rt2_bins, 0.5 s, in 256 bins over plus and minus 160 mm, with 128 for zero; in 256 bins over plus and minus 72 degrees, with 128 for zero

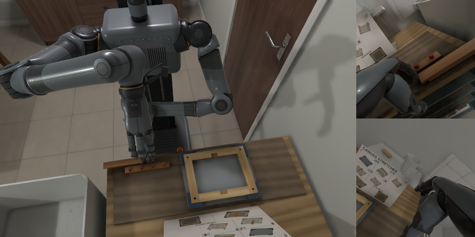R 505 4 490, 0 0 -100, 100 0 0, 96, tips 17 -13 122, 29 106 123, 6 107 125, -18 107 121. L 362 -69 38, 2 -9 -100, -100 -5 -1, 52, tips 17 -13 124, 27 -81 125, 6 -81 125, -16 -81 121. Base. Camera 808 78 1065, -52 3 -85, 10 99 -3

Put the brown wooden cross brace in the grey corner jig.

0 128 128 128 128 128 128 0 128 128 128 128 128 128 128 128 128 128 128 128 128 129 152 128 128 128 117 128 128 128 128 128 128 128 128 128 128 128 128 128 128 128
